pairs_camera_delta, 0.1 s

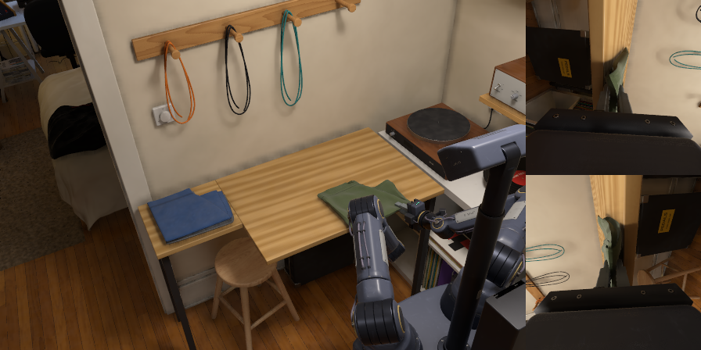R 539 126 1981, -49 -29 82, 21 88 43, 9. L 374 184 1930, -34 -34 88, -17 -89 -42, 12. Base. Camera 2173, -9 -78 -62

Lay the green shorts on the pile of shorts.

R: position x=-4 y=-18 z=-7 rotation rx=+1.3 ry=-0.5 rz=+0.4 grip=-8 | L: position x=-5 y=-17 z=-7 rotation rx=+1.3 ry=-0.3 rz=+0.1 grip=-11
